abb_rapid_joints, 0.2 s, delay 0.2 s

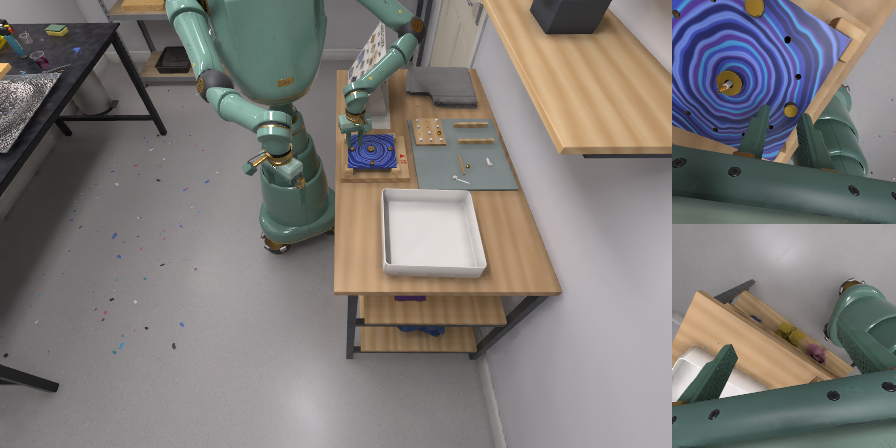R joints 65 3 -32 45 75 -128 -50, 599 -153 1058, 0 0 -100, -89 -45 0, 110. L joints 55 43 -94 108 79 -86 -92, 334 181 887, -1 0 -100, -18 -98 0, 31. Torso joints 470. Base. Camera 1249 -270 1797, -54 22 -82, 39 92 -2
T_ROB_R: MoveAbsJ [65.2,2.6,-32.2,45.4,75.5,-127.6,-50.5], vmax, fine, tool0;
T_ROB_R: g_MoveTo 110.0;
T_ROB_L: MoveAbsJ [55.2,42.5,-94.3,108.3,78.8,-86.3,-92.5], vmax, fine, tool0;
T_ROB_L: g_MoveTo 30.7;
Set_torso [470.4];
Set_base [0.0,0.0,0.0];

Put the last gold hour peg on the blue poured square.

T_ROB_R: MoveAbsJ [65.3,2.6,-32.3,45.3,75.4,-127.6,-50.5], vmax, fine, tool0;
T_ROB_L: MoveAbsJ [55.8,59.8,-91.0,114.4,82.5,-82.4,-86.5], vmax, fine, tool0;
Set_base [0.0,0.1,0.0];
